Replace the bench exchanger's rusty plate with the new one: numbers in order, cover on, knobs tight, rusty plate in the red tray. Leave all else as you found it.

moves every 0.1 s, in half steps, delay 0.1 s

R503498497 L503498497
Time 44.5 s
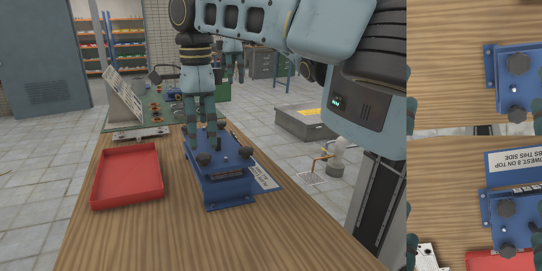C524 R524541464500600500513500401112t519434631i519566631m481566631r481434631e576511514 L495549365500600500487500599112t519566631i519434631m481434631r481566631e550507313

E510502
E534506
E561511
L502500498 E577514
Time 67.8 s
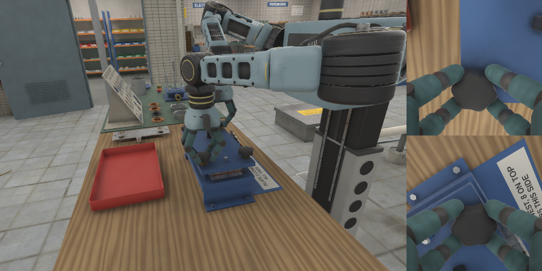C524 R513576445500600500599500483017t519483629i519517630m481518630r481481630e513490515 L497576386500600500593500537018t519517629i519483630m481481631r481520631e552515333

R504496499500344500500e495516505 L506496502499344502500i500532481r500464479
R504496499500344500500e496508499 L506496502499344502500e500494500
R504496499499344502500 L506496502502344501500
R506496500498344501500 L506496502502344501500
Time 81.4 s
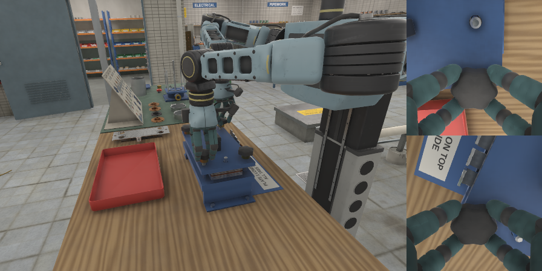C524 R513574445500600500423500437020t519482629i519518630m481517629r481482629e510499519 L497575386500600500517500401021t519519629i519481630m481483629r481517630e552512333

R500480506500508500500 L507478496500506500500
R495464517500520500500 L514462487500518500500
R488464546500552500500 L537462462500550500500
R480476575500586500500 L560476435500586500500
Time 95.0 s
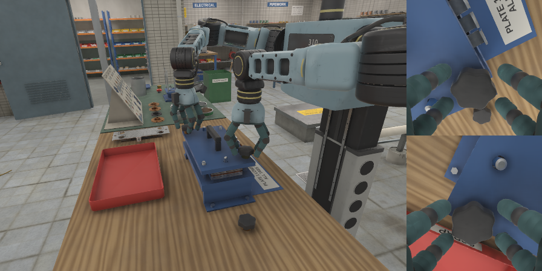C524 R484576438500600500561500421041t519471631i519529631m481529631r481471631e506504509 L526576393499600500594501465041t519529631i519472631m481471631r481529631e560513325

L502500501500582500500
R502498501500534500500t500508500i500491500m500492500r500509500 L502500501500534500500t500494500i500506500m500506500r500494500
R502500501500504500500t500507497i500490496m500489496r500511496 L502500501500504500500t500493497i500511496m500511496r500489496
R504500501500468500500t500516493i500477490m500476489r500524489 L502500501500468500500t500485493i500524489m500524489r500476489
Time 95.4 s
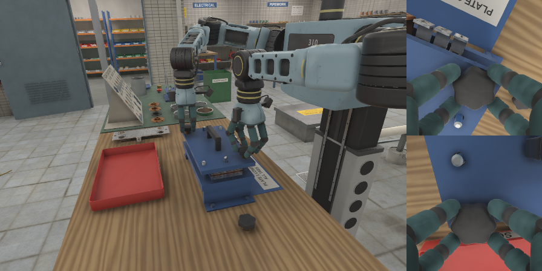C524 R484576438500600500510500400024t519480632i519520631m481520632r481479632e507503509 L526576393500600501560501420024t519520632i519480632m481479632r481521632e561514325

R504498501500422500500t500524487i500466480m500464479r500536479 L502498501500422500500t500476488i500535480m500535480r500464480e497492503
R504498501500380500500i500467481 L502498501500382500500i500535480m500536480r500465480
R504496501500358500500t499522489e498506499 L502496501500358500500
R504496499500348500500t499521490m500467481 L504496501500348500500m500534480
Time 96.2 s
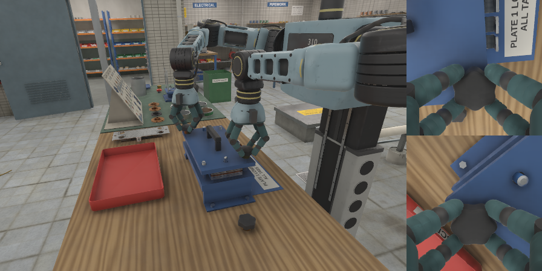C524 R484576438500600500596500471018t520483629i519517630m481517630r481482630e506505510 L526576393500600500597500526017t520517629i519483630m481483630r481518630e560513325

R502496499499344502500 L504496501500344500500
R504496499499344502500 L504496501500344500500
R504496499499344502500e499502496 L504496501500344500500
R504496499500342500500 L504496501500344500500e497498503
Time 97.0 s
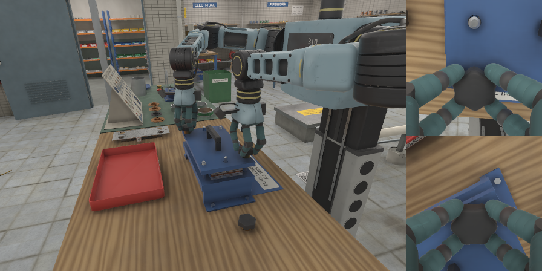C524 R484576438500600501512499599018t520483629i519517630m481517630r481482630e506507510 L526576393500600499458500591017t520517629i519483630m481483630r481518630e560514325

R504496499498344499500 L502496501500344500500
R504496499500344500500 L502496501500344500500
R504496499500344500500 L502496501500344500500
R504496499500344500500 L502496501500344500500e500498500
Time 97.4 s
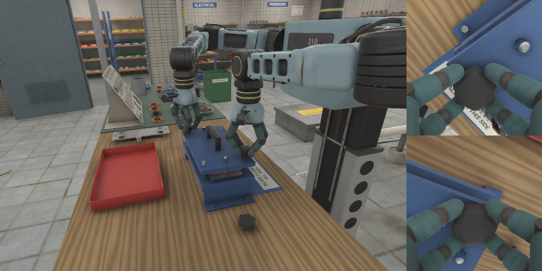C524 R484576438500600500432500573018t520483629i519517630m481517630r481482630e506509510 L526576393501600500404501527017t520517629i519483630m481483630r481518630e560514325

R504496499498342499500e500502500 L502496501500344500500
R504496499498342499500 L502496501500344500500
R504496499498342499500 L502496501498342499500
R504496499500344500500 L502496501498342499500
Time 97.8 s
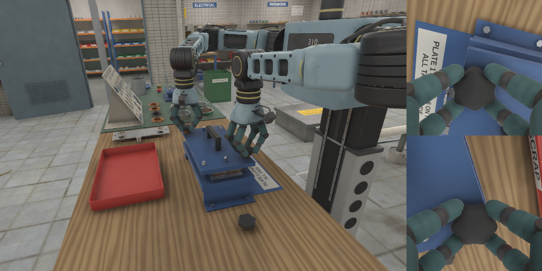C524 R484576438500600500400500495018t520483629i519517630m481517630r481482630e506510510 L526576393501600501417501444017t520517629i519483630m481483630r481518630e560514325

R504496499500344500500 L502496501498344499500e498500501
R504496499500366500500t499511496i501482492m501482492r501518492 L502496499500366500500t499489496i501518492m501518492r501481492
R504496499500404500500t500501500i500501500m500501500r500501500 L502496499500404500500t500499500i500499500m500499500r500499500
R504496499500444500500t500498500i500502500m500502500r500498500 L502496499500444500500t500502500i500498500m500498500r500502500
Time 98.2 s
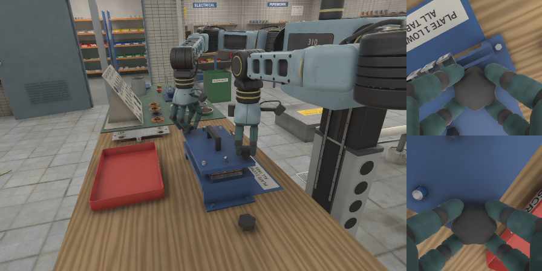C524 R484576438500600500437500422018t520483629i519517630m481517630r481482630e506511511 L526576393501600500487500401018t520517629i519483630m481483630r481518630e560514325

Rt500496500i500504500m500504500r500496500 Lt500504500i500496500m500497500r500504500
Rt500492500i500507500m500508500r500493500 Lt500508500i500492500m500493500r500508500
Rt499490500i500509500m500509500r500492500 Lt499510501i500491500m500491500r500509500
Rt499493501i500507501m500508501r500492501
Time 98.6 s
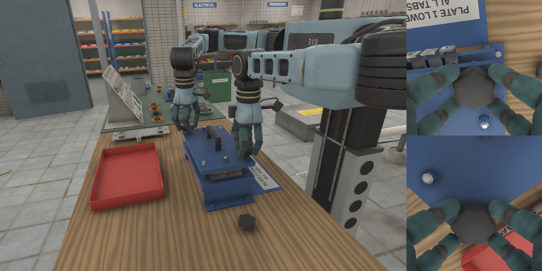C524 R484576438500600500458500409027t520479630i519522630m481522630r481477630e506511511 L526576393501600500511500401027t520521630i519478630m481478631r481522631e560514325

Rm500504501r500496501 Lt499504501m500496501r500503501
R501500502500508500500i500501501m500501501r500499501 L501500502500508500500i500499500r500501500
R501500502500550500500 L501500502500548500500
R502498501500598500500m500499500r500501500e499494496 L502500501500596500500i500500501e500496500
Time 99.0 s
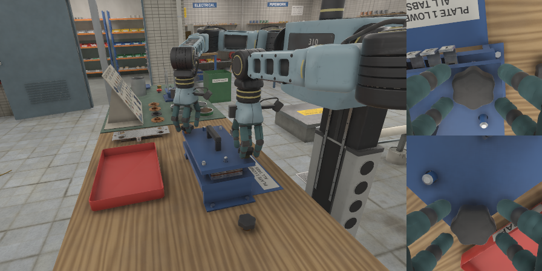C524 R484576438500600500458500409041t519471631i519529631m481529631r481471631e506511511 L526576393501600501511500401042t519529631i519471630m481471631r481529631e560514325

R502498501500634500500 L502498501500634500500m500501500
R502498501500650500500 L502498501500652500500
R502498501500656500500 L504498501500658500500
R502498501500658500500e501492498 L504500501500658500500
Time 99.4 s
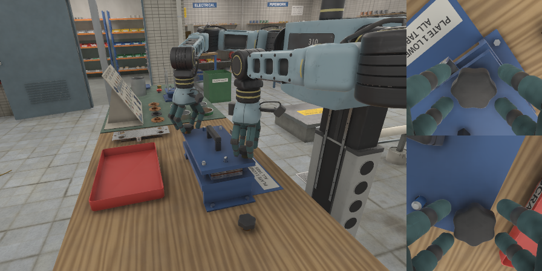C524 R484576438500600500413500451041t519471631i519528631m481529631r481471631e506510510 L526576393501600500451501413042t519529631i519471631m481471631r481529631e560514325

R502498501500660500500 L502500501500658500500e497496503
R502500501500660500500 L502500501500660500500
R502498501500660500500 L502498501502660501500
R502498501500660500500e501490498 L504498501502660501500
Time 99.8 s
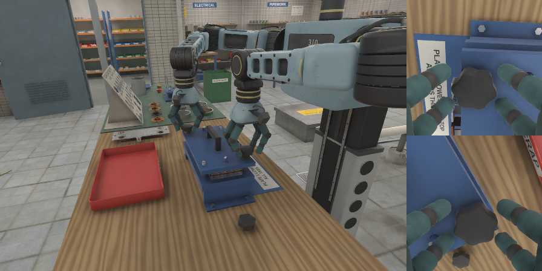C524 R484576438500600500407500537041t519471631i519528631m481529631r481471631e506509510 L526576393501600500402501482042t519529631i519471631m481471631r481529631e560514325

R504498501500660500500 L502498501500660500500
R504500501500660500500 L502500501499660502500
R504500501500660500500 L502500501500660500500e497498503
R501500502500660500500 L501500502500660500500
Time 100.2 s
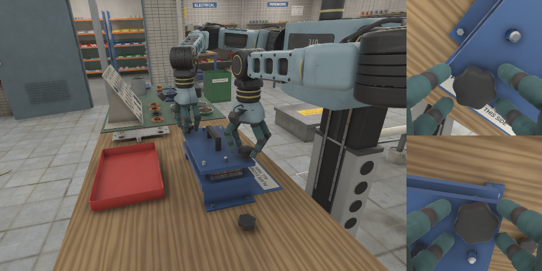C524 R484576438500600500470500595041t519471631i519528631m481529631r481472631e506508510 L526576393500600499425501566042t519529631i519471631m481471631r481529631e560514325

R501498502502660501500 L502498501500660500500
R502498501502660501500 L502498501502660501500
R502498501500660500500e500488494 L502498501502660501500e504498499
R502498501500660500500 L502500501500660500500
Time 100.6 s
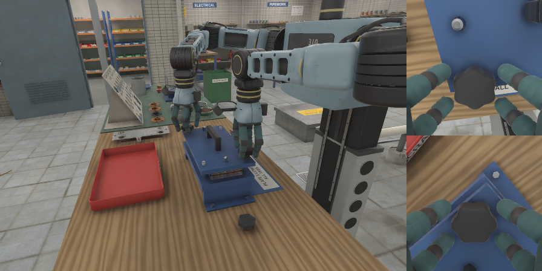C524 R484576438500600500555500583041t519471631i519528631m481529631r481472631e506507510 L526576393500600499504501600042t519529631i519471631m481471631r481529631e560514325

R502498501500660500500 L502500501500660500500
R502500501500660500500 L504500501500660500500
R502500501500660500500 L502498501500658500500
R502500501500660500500 L502498501500658500500e500496500
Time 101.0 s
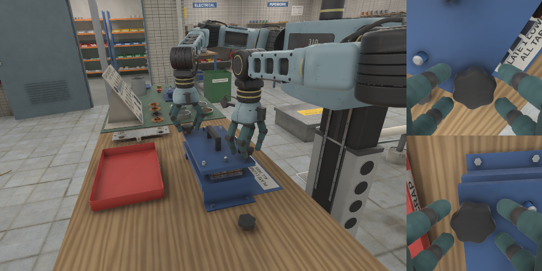C524 R484576438500600500600500509041t519471631i519528631m481529631r481472631e506505510 L526576393500600500580500560042t519529631i519471631m481471631r481529631e560514325

R502498501500660500500 L502498501500660500500
R502498501500660500500e502486494 L502500501500660500500
R502498501500660500500 L502500501500660500500
R502498501500652500500t500505501i500494500m500494500r500506500 L502500501500650500500t500494500i500507500m500507500r500495500
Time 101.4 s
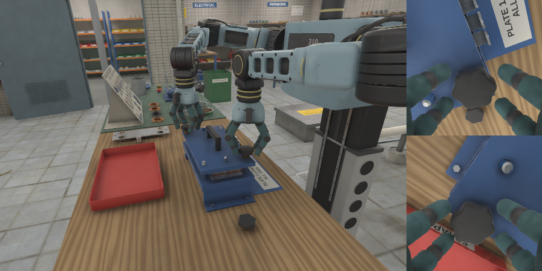C524 R484576438500600500570500428041t519471631i519528631m481529631r481472631e506504509 L526576393500600500597500476042t519529631i519471631m481471631r481529631e560513325

R502500501500608500500t500511501i500488500m500488500r500512500 L502498501500608500500t500488500i500513500m500512500r500489501
R502500501500556500500t500512500m500488500 L502498501500556500500t500488500r500489501
R501498502500516500500t500507498i500489497m500489497r500511497 L502498501500516500500t500495500i500506500m500506500r500495500
R504498501500488500500t500513494i500479491m500479491r500522490 L502500501500488500500i500502499m500502499r500497499
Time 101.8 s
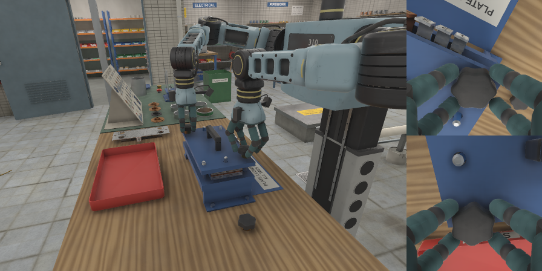C524 R484576438500600500511500401024t519479632i519520631m481520632r481479632e507503509 L526576393500600500562500421024t519520631i519479632m481479632r481521631e560514325

R504498501500444500500t500519491i500471485m500470484r500531484 L502500501500444500500t500490496i500516494m500516494r500485494e497494503
R504496501500400500500t500514493i500476488m500476488r500525488 L502500501500400500500t500481492i500528487m500528487r500473488
R504496501500366500500t499515493i500475487m500474487r500527487 L504498501500368500500t500476488i500536480m500536480r500466481
R504496501500352500500t499517493i500471485m500471485r500530484e498508499 L504498501500352500500t499476488i500536479m500535479r500465480
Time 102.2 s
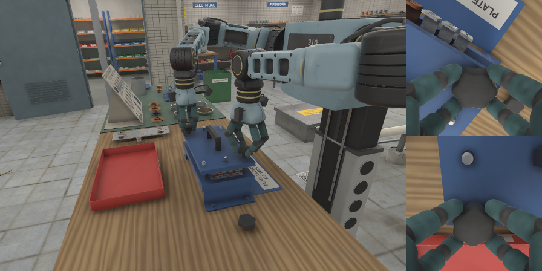C524 R484576438500600500533500406019t520483630i519517630m481518630r481481630e506503509 L526576393500600500578500437020t519518631i519482631m481482631r481519631e560513325

R502496501500346500500t499519491i500468482m500468482r500534481 L504498501500346500500
R502496501500344500500t499520490i500467480m500467480r500535479 L504496501500344500500t499476489i500536479m500535479r500465480
R502496499500344500500 L504496501500344500500t499476488i500536478m500536478e500494500
R502496499500344500500t499520491e499506498 L504496501500344500500r500465479
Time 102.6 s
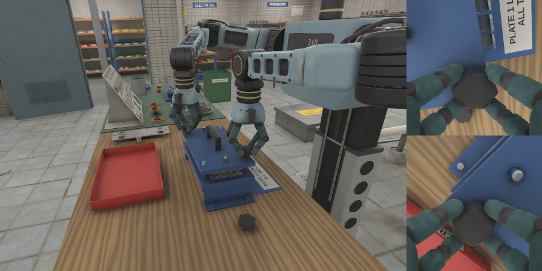C524 R484576438500600500592500461018t519483629i519517630m481517630r481482630e506505510 L526576393500600500599500516018t519517630i519483631m481483631r481518630e560514325

R502494499500344500500 L504496501500344500500
R502494499500344500500 L504496501500344500500
R502494499499344502500 L504496501500344500500
R502494499499344502500 L504496501500344500500
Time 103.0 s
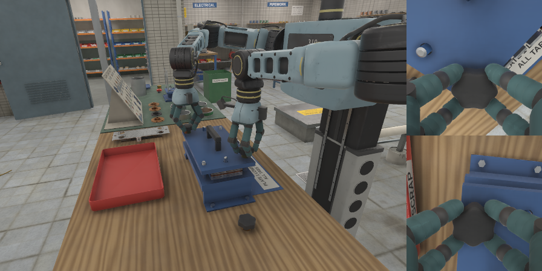C524 R484576438501600500589499545018t520483629i519517630m481517630r481482630e506506510 L526576393500600500552500585018t520517630i519483631m481483631r481518630e560513325

R504494499499344502500 L502496501500344500500
R504494499500344500500e499506498 L502496501499344502500
R504494499500344500500 L502496501499344502500
R504494499500342500500 L502496501499344502500
